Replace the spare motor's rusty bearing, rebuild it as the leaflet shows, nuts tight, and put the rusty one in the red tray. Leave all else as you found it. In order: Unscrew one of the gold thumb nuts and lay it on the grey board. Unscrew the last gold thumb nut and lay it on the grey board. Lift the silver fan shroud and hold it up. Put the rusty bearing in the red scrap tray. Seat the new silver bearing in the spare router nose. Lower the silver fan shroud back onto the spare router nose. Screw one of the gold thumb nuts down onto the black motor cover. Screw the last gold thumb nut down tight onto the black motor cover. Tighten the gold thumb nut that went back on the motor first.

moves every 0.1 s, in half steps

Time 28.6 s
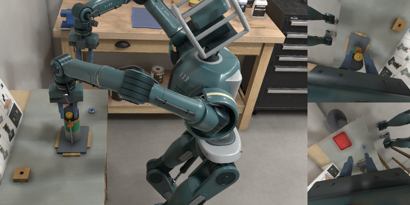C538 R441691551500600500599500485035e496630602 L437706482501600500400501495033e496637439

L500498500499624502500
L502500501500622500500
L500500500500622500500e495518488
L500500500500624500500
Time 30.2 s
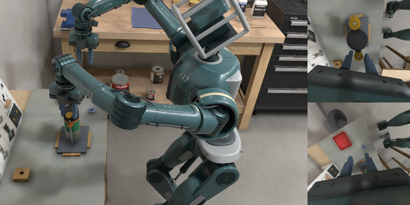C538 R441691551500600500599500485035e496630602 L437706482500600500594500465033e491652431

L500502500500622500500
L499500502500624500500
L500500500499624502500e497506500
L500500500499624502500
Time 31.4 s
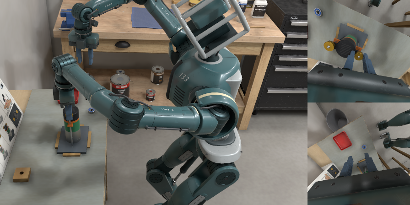C538 R441691551500600500599500485035e496630602 L437706482500600500533500405025e490656430

L500500500500376500500
L500500500500376500500
L500500500500376500500e506482502
L500500500500376500500
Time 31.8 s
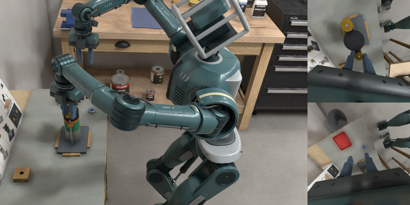C538 R441691551500600500599500485035e496630602 L437706482500600500594500465025e491654431

L500500500500376500500
L500500500500376500500
L500500500500376500500e507482504
L500500500500376500500
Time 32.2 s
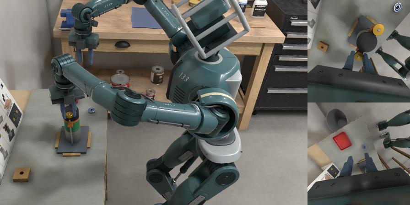C538 R441691551500600500599500485035e496630602 L437706482500600500586500551025e492650432

L500500500500376500500
L500500500500376500500
L500500500500376500500
L500500500500376500500e509476508
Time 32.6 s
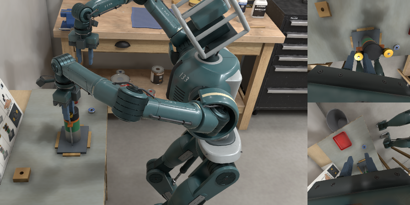C538 R441691551500600500599500485035e496630602 L437706482500600500515500599025e493647433

L501500498500376500500
L500500500500376500500
L500500500500376500500
L500500500500376500500
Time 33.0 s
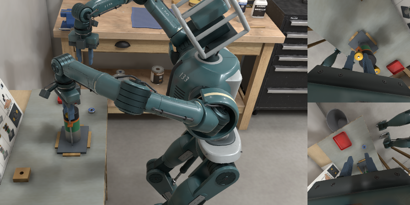C538 R441691551500600500599500485035e496630602 L437706482500600500433500574025e494643435

L500502500500376500500
L500502500500376500500e510474516
L500500500500376500500
L500500500500376500500
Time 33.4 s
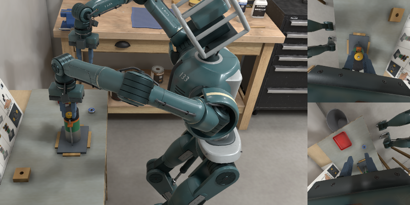C538 R441691551500600500599500485035e496630602 L437706482500600500400500495025e496638438

L500500500500384500500
L500500500500426500500
L498500499500470500500
hold
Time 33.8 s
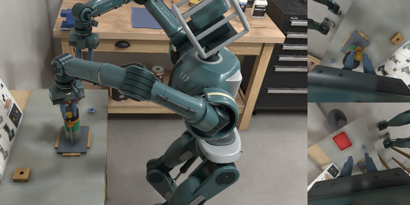C538 R441691551500600500599500485035e496630602 L437706482500600500412500452025e497635440

hold
L500502500500550500514
L500502500500600500509
L500500500500624500500
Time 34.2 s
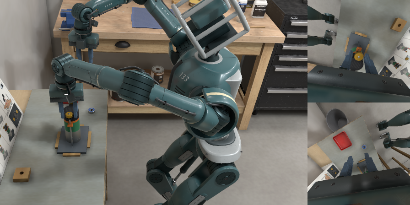C538 R441691551500600500599500485035e496630602 L437706482500600500400500495034e496637438

L500498500499624502500
L500500500499624502500e494518489
L500502500498624499500
L500500500500624500500
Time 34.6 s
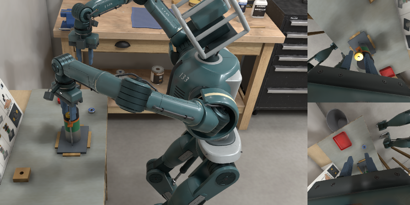C538 R441691551500600500599500485035e496630602 L437706482500600500433500574034e495642436

L502500501500624500500
L502500501500622500500
L500500500500622500500e494514495
L500500500500624500500
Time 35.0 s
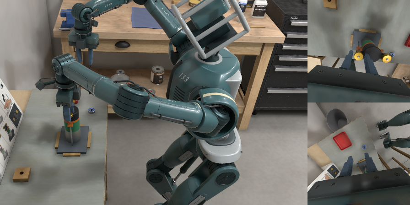C538 R441691551500600500599500485035e496630602 L437706482500600500515500599034e493646433

L500500500500624500500
L500500500500624500500
L498500499500624500500
L500500500500624500500
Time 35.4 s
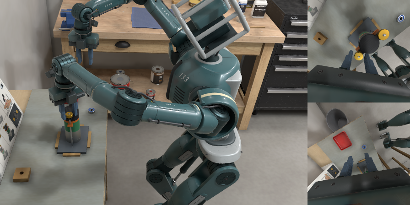C538 R441691551500600500599500485035e496630602 L437706482500600500586500551034e492650431

L502500501500624500500e495514496
L500500500499624502500
L500502500500624500500
L500502500498624499500
